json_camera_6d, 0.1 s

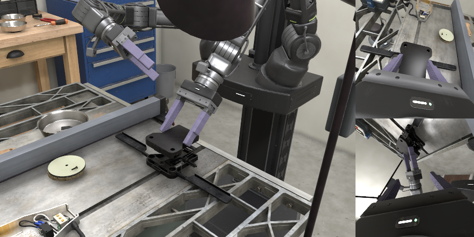R -73 -135 1004, 73 67 -17, 6 18 98, 96. L -4 42 950, -51 85 -12, -72 -35 60, 76. Camera 567, 2 -88 -47
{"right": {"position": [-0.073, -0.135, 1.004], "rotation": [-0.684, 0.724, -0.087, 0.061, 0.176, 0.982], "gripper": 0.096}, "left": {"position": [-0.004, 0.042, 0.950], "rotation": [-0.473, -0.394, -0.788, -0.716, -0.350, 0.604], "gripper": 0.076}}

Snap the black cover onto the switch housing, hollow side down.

{"right": {"position": [-0.073, -0.134, 1.004], "rotation": [-0.685, 0.724, -0.087, 0.061, 0.176, 0.983], "gripper": 0.096}, "left": {"position": [-0.003, 0.062, 0.961], "rotation": [-0.477, -0.395, -0.785, -0.715, -0.345, 0.608], "gripper": 0.066}}
